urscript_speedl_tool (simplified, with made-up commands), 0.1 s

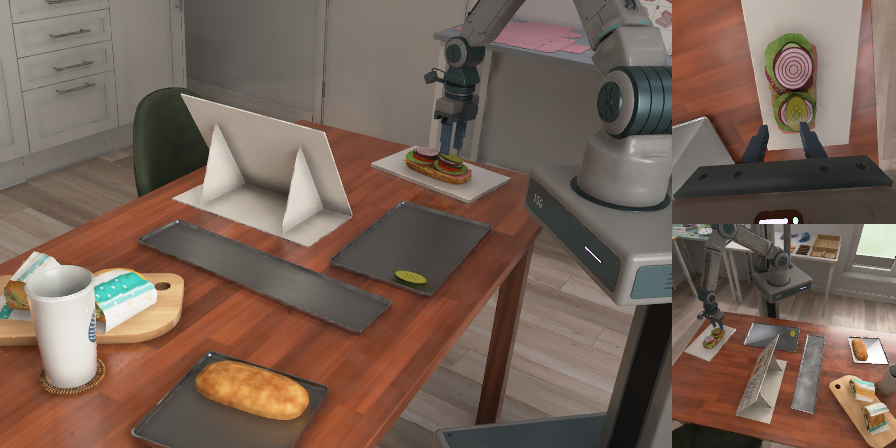R 303 617 1650, -1 100 0, 68 1 74, 44. Base. Camera 717, 2 45 89, 100 -5 0

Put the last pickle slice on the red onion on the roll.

speedl(in_tool([-0.094, -0.198, -0.016, 0.00, 0.01, -0.11]), a=5)
rq_move(153)
set_base([0.000, 0.000, 0.00])
